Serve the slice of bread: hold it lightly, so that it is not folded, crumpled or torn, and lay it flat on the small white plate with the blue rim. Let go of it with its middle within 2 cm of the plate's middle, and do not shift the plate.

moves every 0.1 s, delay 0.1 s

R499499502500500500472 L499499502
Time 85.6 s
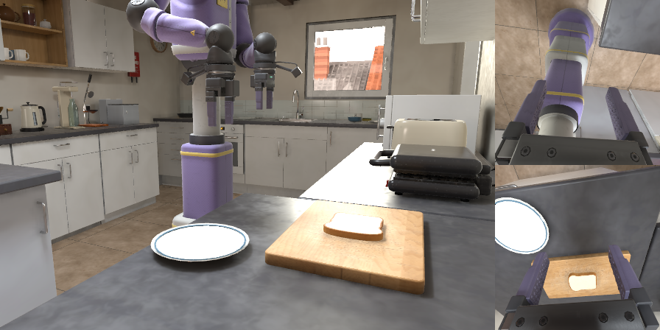C510 R485515463500600500541500591068e437450487 L513508532500600500459500409068e497463587

R505495498497496499500
R514488492491491498500
R525481486486486496500
R534474481484482495500
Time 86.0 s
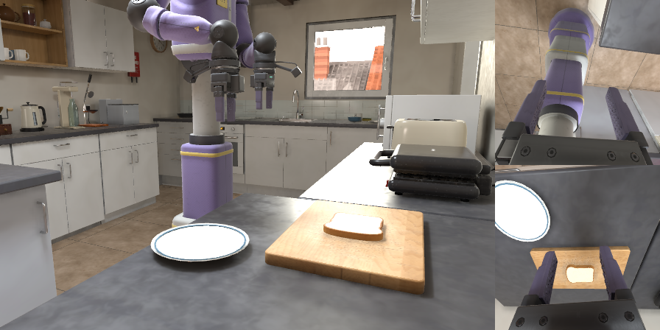C510 R489512460502600491533507594041e438449486 L512508532500600500459500409068e497463587

R539470479483480495500
R541470479482480495500
R540470479481480495500
R540469479482480494500
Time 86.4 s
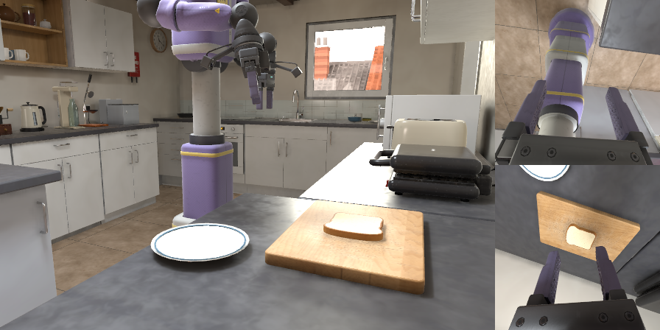C510 R507499450516594469505531595040e445447482 L513508532500600500459500409068e497463587

R540468479482481494500
R540468479482481495500
R541468480481480495500
R541468481481480494500
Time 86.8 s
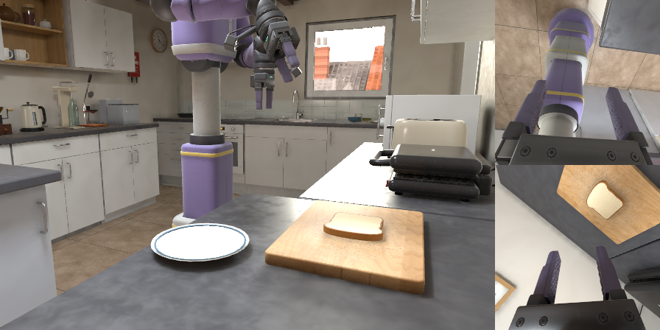C510 R525486440534581452482556581040e454444478 L513508532500600500459500409068e497463587

R541468481482480494500
R540468482482480494500
R539468483482480494500
R538470484482480495500
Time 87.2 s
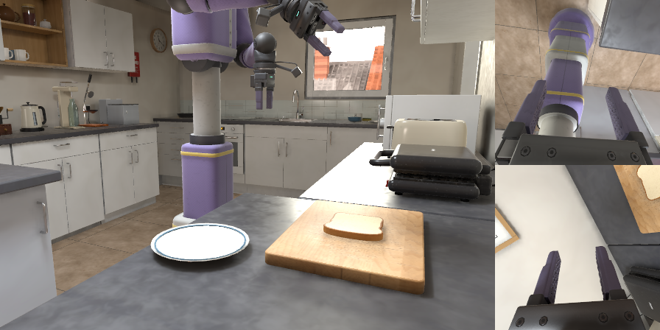C510 R542474432553565446467575558040e463440476 L513508532500600500459500409068e497463587

R532474487484482495500
R523480491488486496500
R513487495493492497500
R504494500
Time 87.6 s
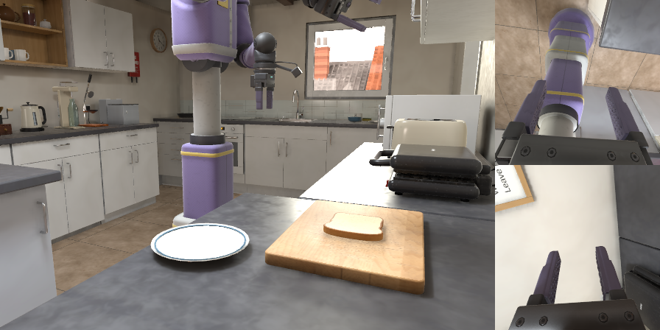C510 R557463425572548450461588528040e472434475 L513508532500600500459500409068e497463587

hold
hold
hold
hold
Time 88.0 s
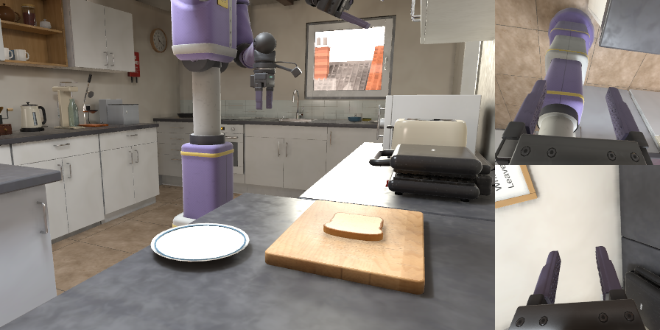C510 R558462424573547450461588527040e473434475 L512508532500600500459500409068e497463587

hold
R498498505
R497497506
hold
R498499504499500500500
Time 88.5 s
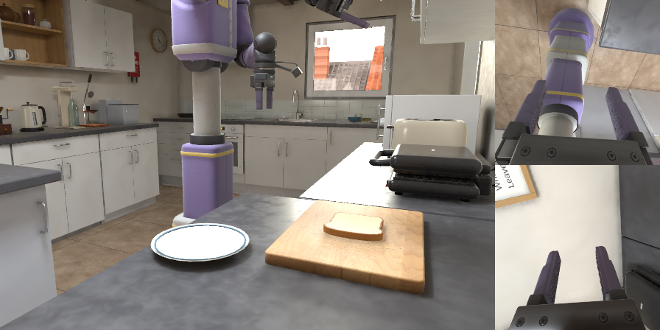C510 R557462425573547450462588527040e472434475 L513508532500600500459500409068e497463587

hold
hold
L500500501
R498501503 L500502502
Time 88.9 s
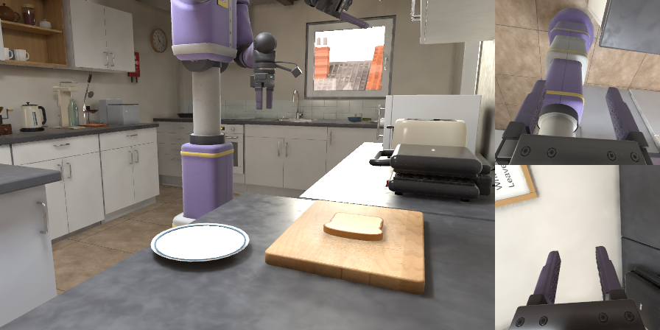C510 R557462425573547450461588526040e472434475 L513508532500600500459500409068e497463587

R498505503e503505500 L499506502e502506498
R498509503e503510500 L499510502e502511498
R499512503e504513500 L499513501e501515497
R499515503e504516500 L500516501e501517497
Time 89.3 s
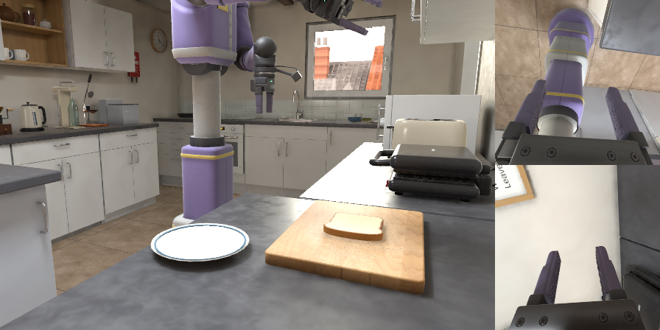C510 R557465425573547450461588526040e472437475 L513511532500600500459500409068e497466587

R498519503e504519501 L500519502e501519498
R498522503e504519501 L499522502e501519498
R499523503e505519502 L499524502e501519498
R499521503e505519502 L499522502e502519498
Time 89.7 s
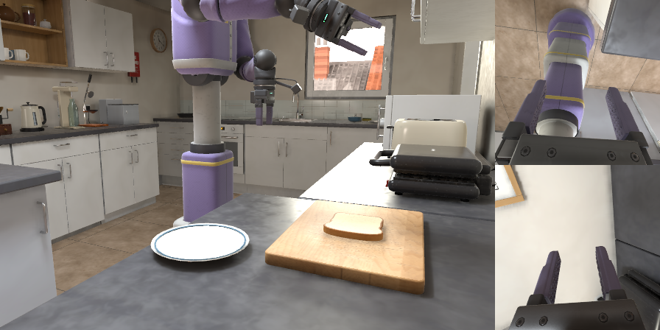C510 R557475425573547450461588526040e472445475 L513521532500600500459500409068e497474587

R498519503e504519501 L499520502e502519498
R498518503e503518500 L500519502e501519497
R498518503e503518500 L499519501e501519497
R499517503e504518500 L499518501e502519497
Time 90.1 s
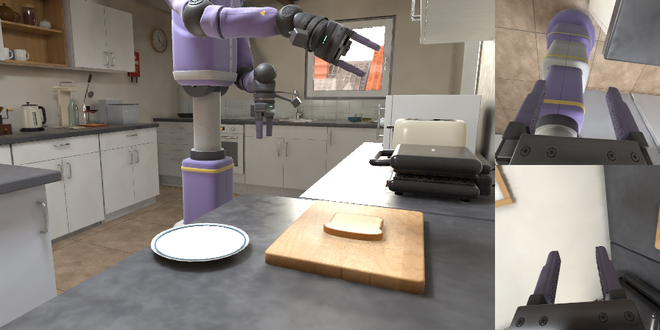C510 R557484425573547450461588526040e472454475 L513531532500600500459500409068e497483587

R499518503e504519501 L500518502e502519498
R498518503e503519501 L500518502e502519498
R498518503e503518500 L499518502e501519498
R499517502e503518500 L499518502e501519498
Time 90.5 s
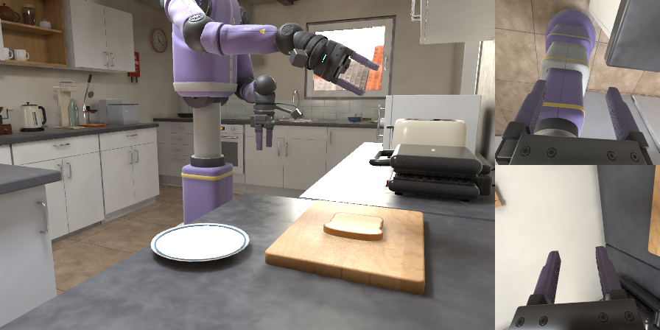C510 R557493425573547450461588526040e472463475 L513539532500600500459500409068e497491587

R499519502e504519500 L499520501e502520497
R498519503e503520500 L499520501e502520497
R498520503e503520501 L500520502e501520498
R499520503e503519501 L500520502e501519498
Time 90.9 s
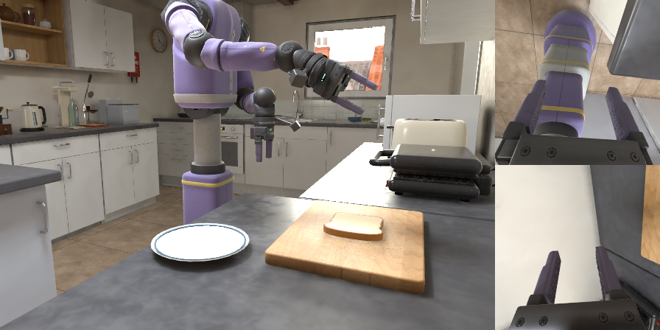C510 R557502425573547450461588526040e472471475 L513548532500600500459500409068e497500587

R499518503e503519500 L499519502e502519498
R499517503e503519500 L499518501e502519498
R498518503e503519500 L499518501e501519497
R498518502e503518500 L499518501e501519497
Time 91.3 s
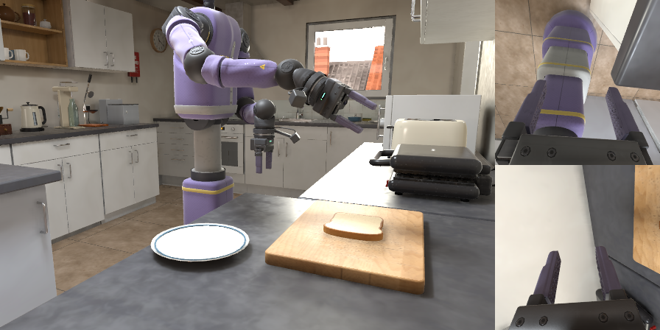C510 R557511425573547450461588526040e472480475 L513557532500600500459500409068e497509587

R498517502e503518500 L500518502e502519498
R499518503e503519500 L500519502e502519498
R499519503e503519500 L499519501e502520498
R499519502e503520500 L499519501e501520498
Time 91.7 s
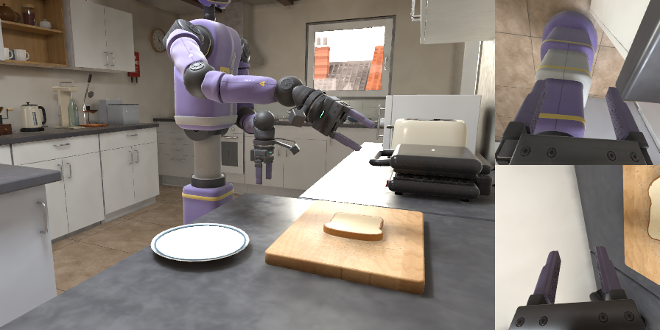C510 R557519425573547450461588526040e472489474 L513566532500600500459500409068e497518587

R498519502e503520500 L500519502e501520498
R498519503e502519500 L500520502e501520498
R499518503e503519499 L499519501e502520498
R499518502e503520500 L499519501e502520498
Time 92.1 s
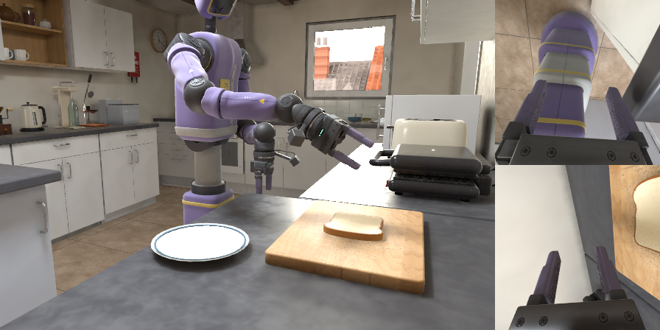C510 R557528425573547450461588526040e472498474 L513574532500600500459500409068e497527587

R499519502e503520500 L500520502e502520498
R499518503e503520500 L500519501e501520498
R499518503e502520500 L499519501e501520498
R499519503e502520499 L499520501e502520498
